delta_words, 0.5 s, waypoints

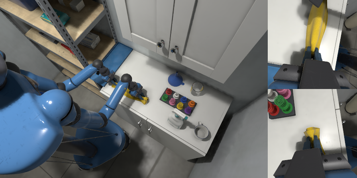R -77 1205 479, 40 88 -25, -52 0 -85, 13. L -284 1204 608, 40 88 -25, -52 0 -85, 14. Base. Camera 1246, -10 91 41, 99 11 0

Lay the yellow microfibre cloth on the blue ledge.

R left 17 up 48 away 71 ccw 15 close 6 L left 42 up 48 away 13 ccw 15 close 7 B500500500
